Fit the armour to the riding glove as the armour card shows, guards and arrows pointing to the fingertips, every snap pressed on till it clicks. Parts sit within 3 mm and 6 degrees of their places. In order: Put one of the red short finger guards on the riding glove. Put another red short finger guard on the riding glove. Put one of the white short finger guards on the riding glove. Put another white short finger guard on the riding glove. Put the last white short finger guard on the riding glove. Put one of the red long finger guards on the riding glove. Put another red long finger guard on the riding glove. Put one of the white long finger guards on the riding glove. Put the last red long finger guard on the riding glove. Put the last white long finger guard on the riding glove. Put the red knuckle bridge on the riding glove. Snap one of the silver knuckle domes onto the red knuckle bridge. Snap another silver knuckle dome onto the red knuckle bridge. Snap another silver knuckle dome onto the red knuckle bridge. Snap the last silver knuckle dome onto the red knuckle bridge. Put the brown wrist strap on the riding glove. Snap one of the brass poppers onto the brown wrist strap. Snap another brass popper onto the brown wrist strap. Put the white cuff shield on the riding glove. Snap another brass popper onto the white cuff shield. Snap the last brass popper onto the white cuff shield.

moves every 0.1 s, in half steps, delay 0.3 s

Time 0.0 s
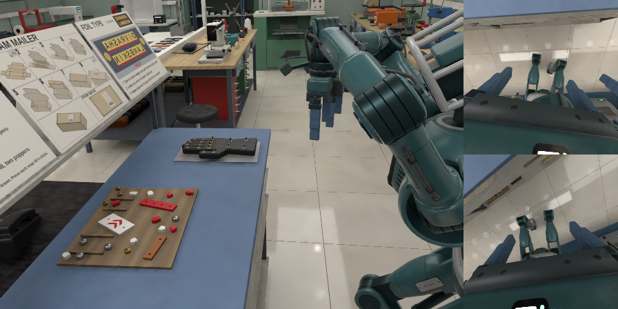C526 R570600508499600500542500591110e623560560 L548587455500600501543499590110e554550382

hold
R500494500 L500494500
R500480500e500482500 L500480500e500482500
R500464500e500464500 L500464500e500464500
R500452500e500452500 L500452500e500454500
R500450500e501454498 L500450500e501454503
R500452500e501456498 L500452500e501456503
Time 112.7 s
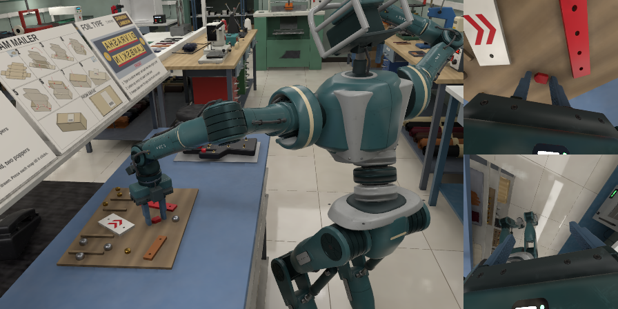C526 R628586615499600500590500543110e692566596 L436662477500600500582500558037e492574438

hold
hold
hold
L500488500
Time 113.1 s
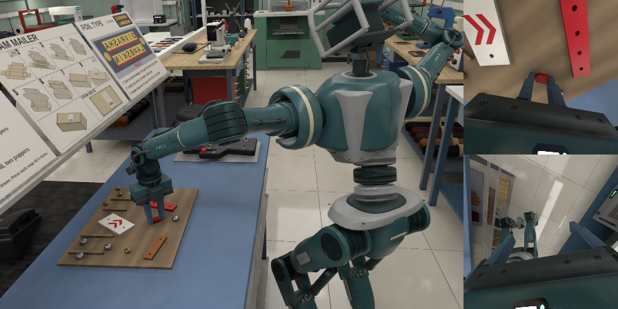C526 R628586615499600500590500543110e692566596 L436662477500600500582500558025e492574438

L499472502
L503450516500504500500
L508438534500510500500e504496499
L513446565500514500500
L518466594501518498500
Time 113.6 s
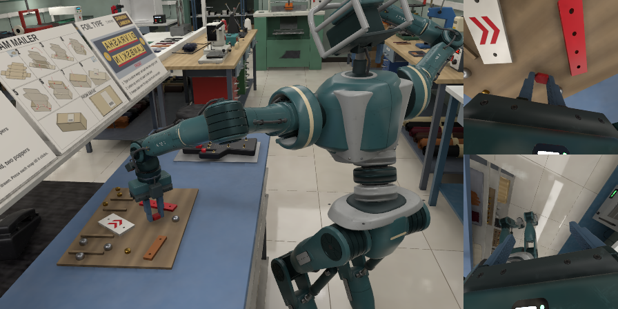C526 R628586615499600500590500543110e692566596 L436658478500600500582500557025e492573437

L522486616501520498500
L525496626500520500500
L526500628500518500500
L526502628500518500500
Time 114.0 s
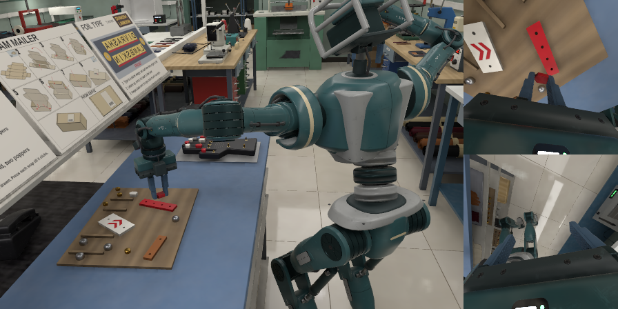C526 R628586615499600501590500543110e692566596 L439648490500600500587500550025e490573439

L526502628502518501500
L526502630502520501500
L526500628500520500500
L528500631500518500500
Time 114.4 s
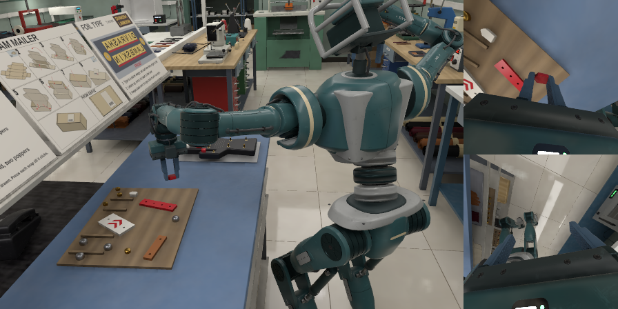C526 R628586615499600501590500543110e692566596 L445648520500600499593500535025e476579450

L526500628500518500500
L526502628502518501500e469572624
L526502628502520501500e482556631
L528500631502520501500e493542634
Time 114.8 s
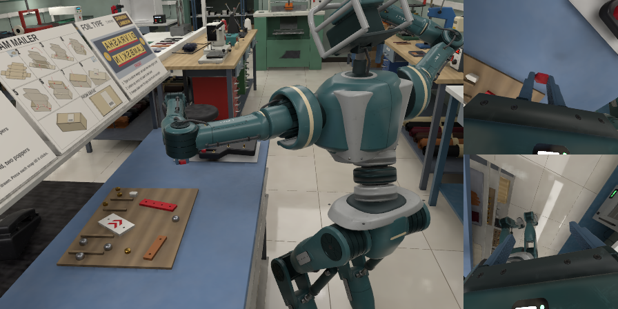C526 R628586615499600501590500544110e692566596 L451648547500600500597500522025e463595469

L526500622500518500500
L525500613500518500500
L521502599502520501500
L517502585502520501500
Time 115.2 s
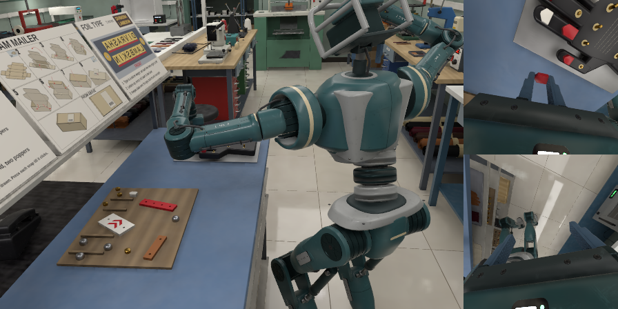C526 R628586615499600501590500543110e692566596 L456648574501600500600499509025e458608497

L514502567502518501500
L511504552502518501500
L507506532502516501500
L503510518500512500500
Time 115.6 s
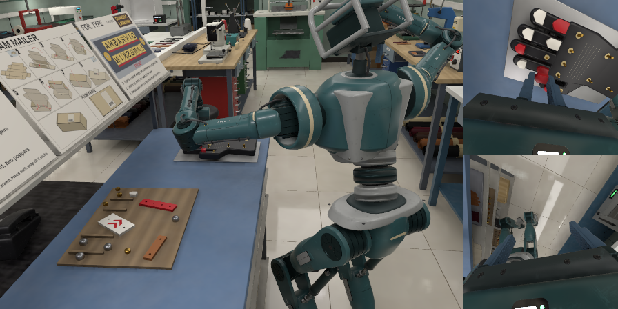C526 R628586615499600501590500543110e692566596 L461648593501600499600499495025e462612519

L499510508
L499508502500502500500
hold
L500502500
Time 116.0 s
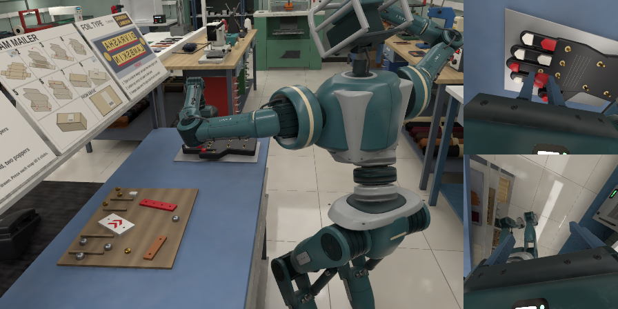C526 R628586615499600501590500544110e692566596 L462649599500600500599500485025e464612526

hold
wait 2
L500506500
L500510500
L500512500
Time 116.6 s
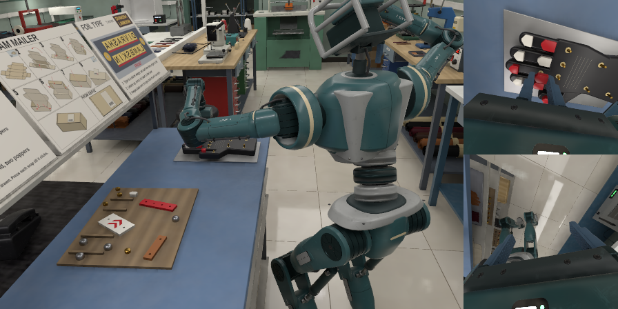C526 R628586615499600500590500543110e692566596 L462650600500600500599500485025e464612526

L500512500
L500514500
L500512500
L500508500
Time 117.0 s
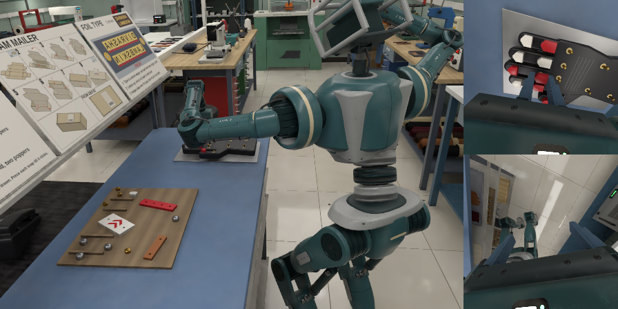C526 R628586615499600500590500543110e692566596 L462652600500600500599500485025e464613526

L500504500
hold
L500502500
hold
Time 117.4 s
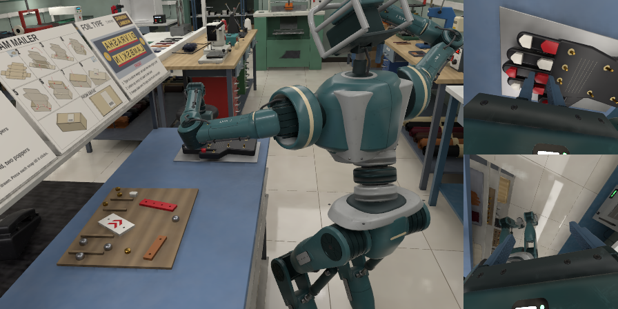C526 R628586615499600500590500543110e692566596 L462654600500600500599500485025e464614526

hold
L500510500
L500520500
L500526500
L500528500
L502528501
L502526501
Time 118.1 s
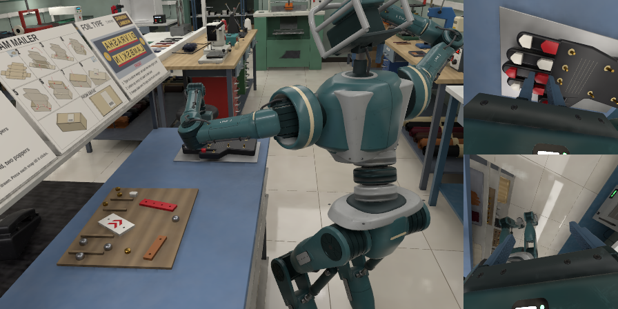C526 R628586615499600501590500544110e692566596 L462654600500600501599500485025e464614526

L502512501
L502500501
L502496501
hold
hold
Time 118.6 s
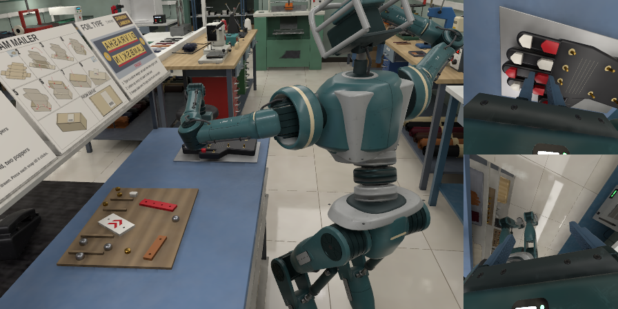C526 R628586615499600501590500543110e692566596 L462655600500600500599500485025e464614526

hold
L500500500
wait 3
L500500500500500500510
L500500500500500500506
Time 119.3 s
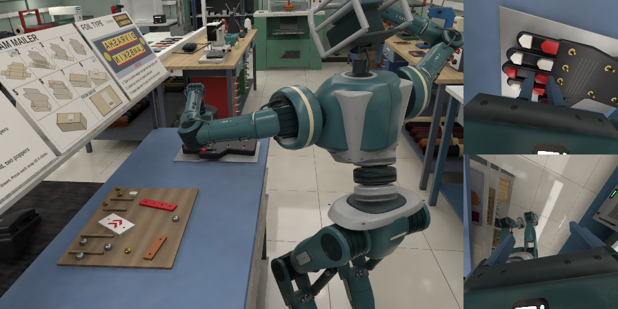C526 R628586615499600501590500543110e692566596 L462655600500600500599500485025e464614526

hold
hold
hold
hold
L502484501
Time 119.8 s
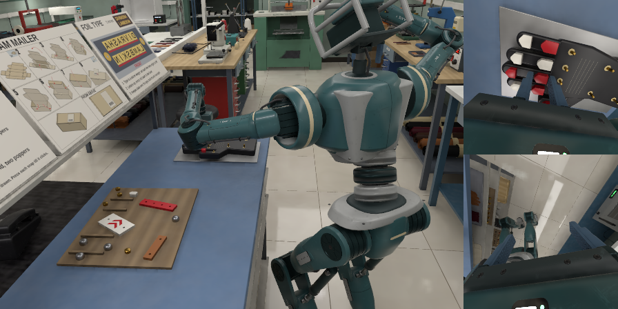C526 R628586615499600500590500543110e692566596 L462655600500600500599500485031e464614525

L499470496500498500500
L485466474499490502500
L467474445499478502492
L451484422501464503500
L445492409501456503500
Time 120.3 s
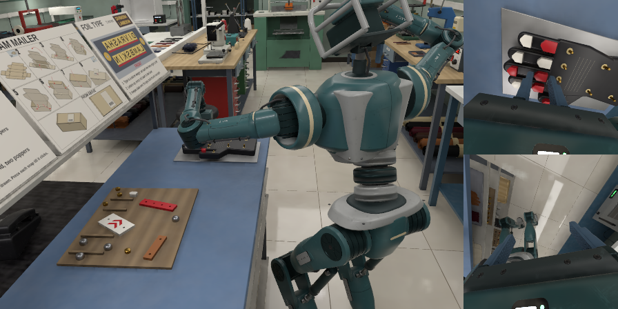C526 R628586615499600500590500543110e692566596 L462653600500600500599500485031e464613526

L444498405501454503500
L445500403501454503500
L444500405501454503500
L442500404501454503500
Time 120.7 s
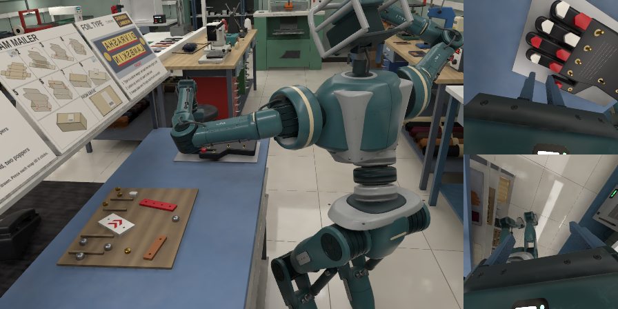C526 R628586615499600500590500544110e692566596 L453648585498600501600502508023e460612512

L442500404501454503500
L442500404501454503500
L444500405503454503500
L442498404503452503500
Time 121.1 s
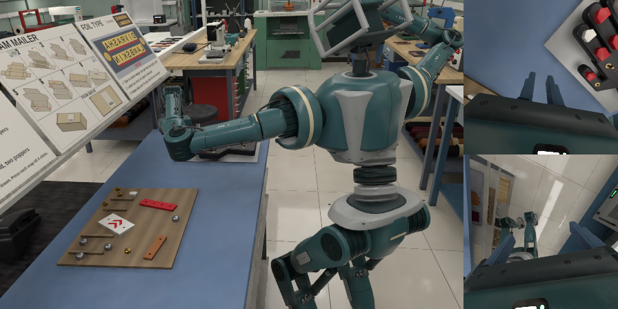C526 R628586615499600500590501543110e692566596 L443648567496600501593503537023e458608492

L444498405503454503500
L444500405503454503500
L444500405503454503500
L444502405503454503500
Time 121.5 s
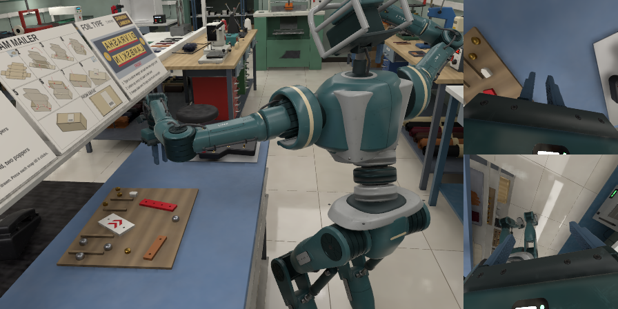C526 R628586615499600500590501543110e692566596 L429648545494600502572503569023e461599474

L451514417503454503500e519474466
L462526435503454503500
L476532463504464501500
L489532482504474501500
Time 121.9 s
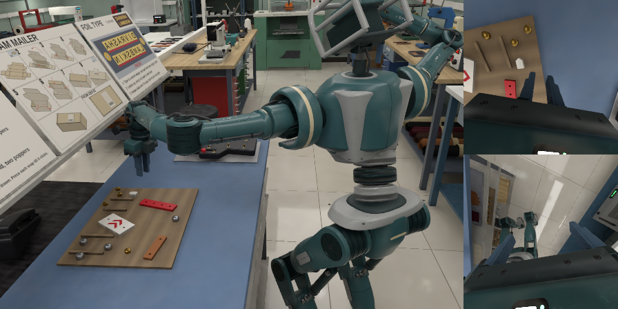C526 R628586615499600500590500543110e692566596 L417648525492600502546502589023e466589463

L497524495501484503500
L501512498
L500504500
L500502500500500500500
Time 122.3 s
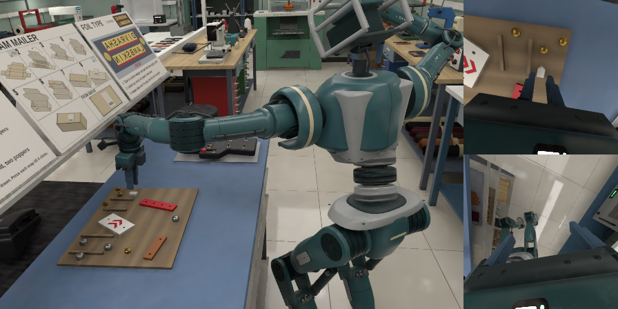C526 R628586615499600500590500543110e692566596 L412654516490599502520500598023e468587460

hold
hold
L497506503
L494512506
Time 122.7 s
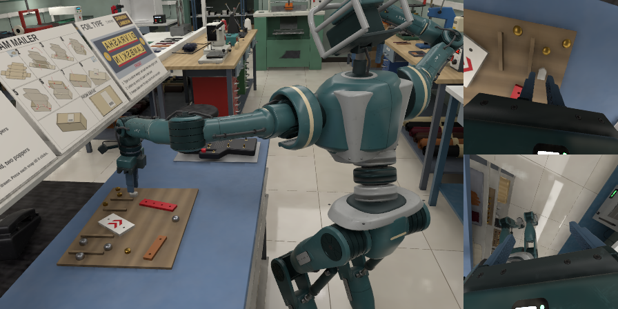C526 R628586615499600500590500543110e692566596 L412656515489599502517500599023e468587460

L494518505
L496522501
L498520499
L498516499
L500510500
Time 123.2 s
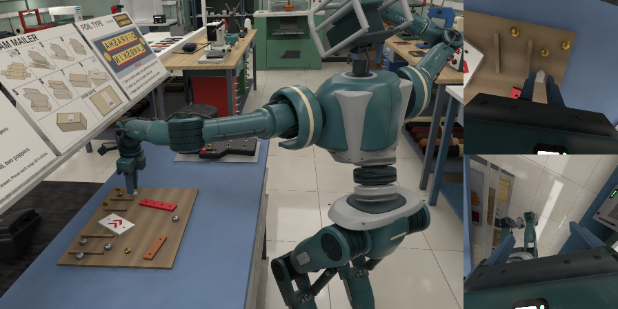C526 R628586615499600500590500543110e692566596 L411658516490599502517500599023e467589461

hold
hold
hold
L498500499500500500485
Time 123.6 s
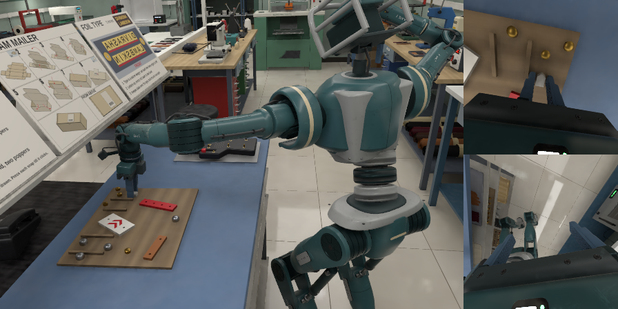C526 R628586615499600500590500543110e692566596 L410661516490599502517500599023e467589462

hold
hold
hold
hold
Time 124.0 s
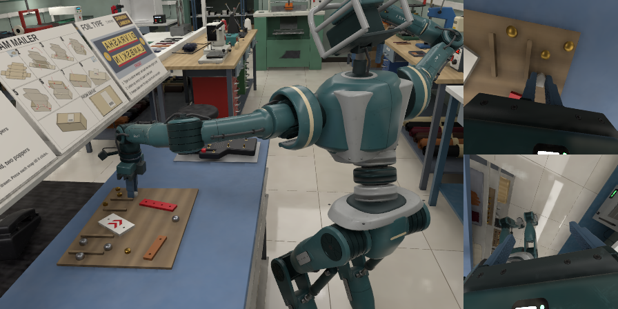C526 R628586615499600500590500543110e692566596 L410661516489599502517500599017e467589462

hold
L500486500
L503470503
L513448512
L527438527
L547448549
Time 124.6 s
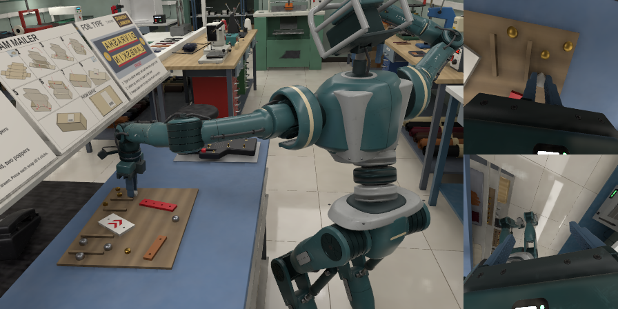C526 R628586615499600500590500543110e692566596 L410660516489599502517500599016e467589462

L567468567500498500500
L578486577
L581494580
L581500580
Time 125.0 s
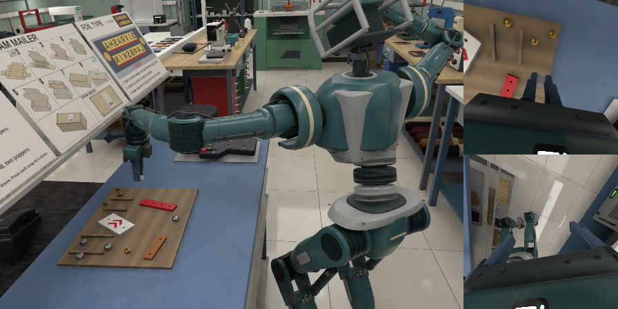C526 R628586615499600501590500543110e692566596 L418649523489599501517500599016e467588461

L580502580
L581502580
L581500580
L581500582
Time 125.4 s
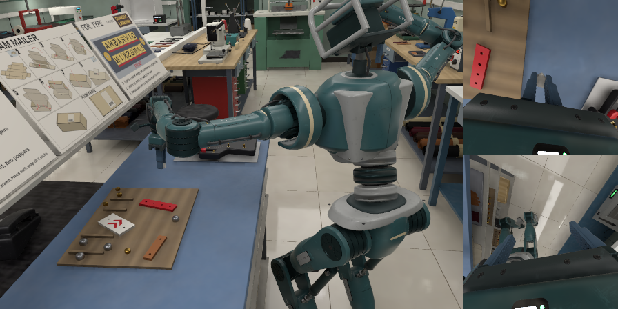C526 R628586615499600500590500543110e692566596 L435648540489599501516500599016e464593466

L580500580500498500500e485544581
L581502580
L580500580
L574502572
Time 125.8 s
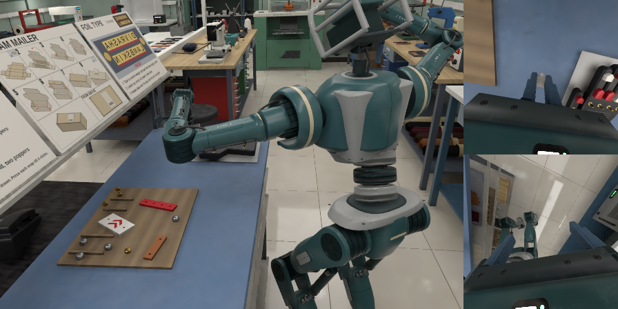C526 R628586615499600501590500543110e692566596 L452647557490599501516500599016e460603479

L564502562
L551504550e505506563
L538504539e502494540
L524506524
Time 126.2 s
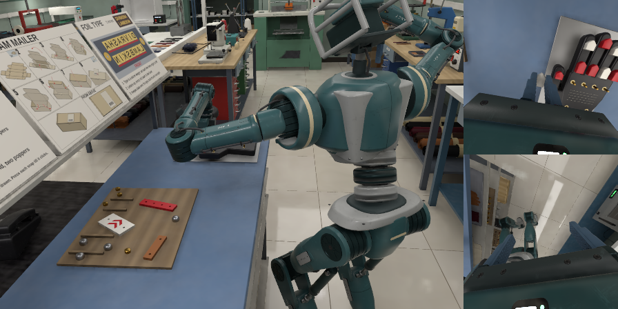C526 R628586615499600500590500543110e692566596 L468648572490599501515501599016e459611498

L514508515
L506510506
L501508503502498501500
L500506500
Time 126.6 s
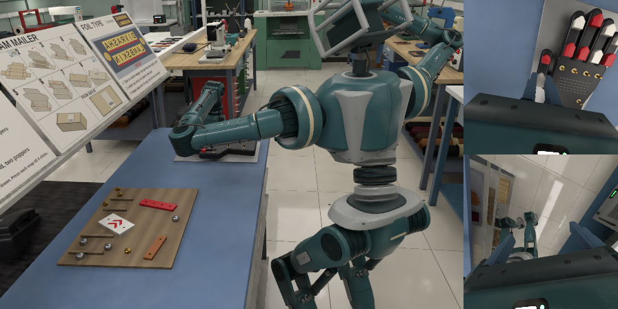C526 R628586615499600501590500543110e692566596 L475649580490599501515501599016e460612509

L500502500500500500500
L500502500
hold
hold
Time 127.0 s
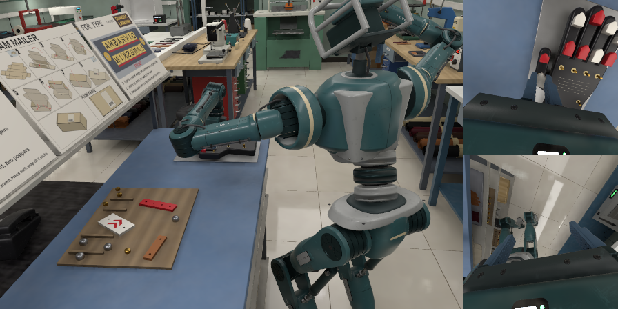C526 R628586615499600500590500543110e692566596 L475650580489599502514500599016e460613509

hold
L501504498
L501510498
L500514500
L500514500500502500500
L500514500
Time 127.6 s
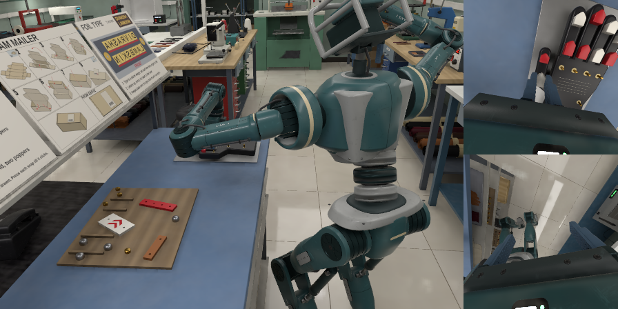C526 R628586615499600500590500543110e692566596 L476650580490599501515500599016e460613509

L500512500
L500508500
L500504500
L500502500
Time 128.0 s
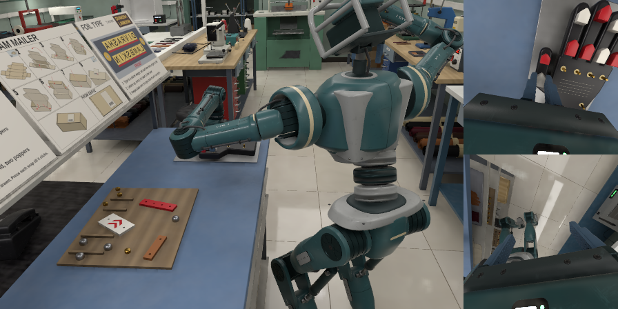C526 R628586615499600500590500543110e692566596 L476653580490599501515500599016e460614509

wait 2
L500510500
L500516500
L500520500
L500522500
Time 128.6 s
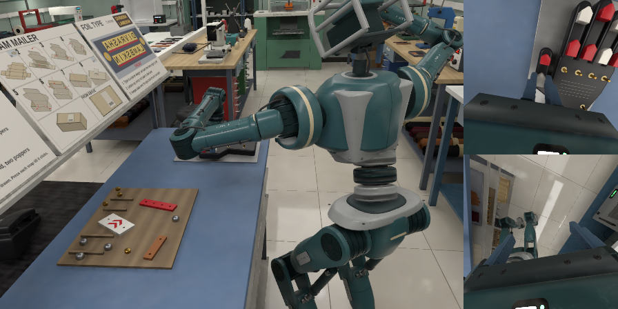C526 R628586615499600501590500543110e692566596 L476654580490599502515500599016e460614508

L500522500
L500520500
L500508500
L500498500
L500496500
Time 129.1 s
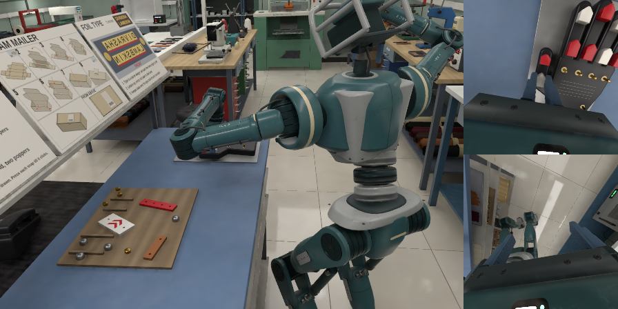C526 R629586615499600501590501543110e692566596 L476655580489599502515500599016e460615508

L500494500
hold
hold
L500500500
hold
